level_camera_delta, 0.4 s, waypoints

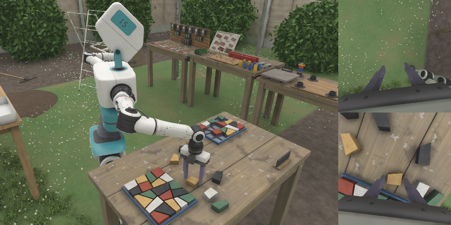R 127 837 905, 0 100 0, 84 0 -54, 68. L -349 803 2012, 0 100 0, 75 0 -66, 68. Base. Camera 873, 1 47 88, 100 -1 0

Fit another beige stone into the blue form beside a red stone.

R500503500500500500460 L500500500500501500500 B500500500
